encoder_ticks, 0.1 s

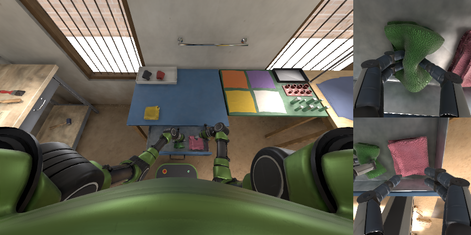R joints 13 -13 95 44 -93 76, 365 -194 787, 0 9 -100, -1 -100 -9, 46, tips 0 -32 146, 12 31 146, -12 31 146. L joints -30 2 61 44 -52 95, 377 -19 678, 0 2 -100, -1 -100 -2, 24, tips 0 21 144, 12 -21 146, -12 -20 146. Torso joints 719. Base. Head 0 63. Camera 95 -1 1705, 45 0 -89, 0 -100 0
2193,1905,3126,2550,992,2912,46,0,-32,146,12,31,146,-12,31,146,1705,2076,2745,2553,1461,3127,24,0,21,144,12,-21,146,-12,-20,146,719,0,0,2048,2048,2766

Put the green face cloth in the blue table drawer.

2192,1905,3126,2550,992,2912,46,0,-32,146,12,31,147,-12,31,147,1704,2082,2725,2562,1471,3115,9,0,17,143,12,-18,145,-12,-18,145,719,0,0,2048,2050,2765
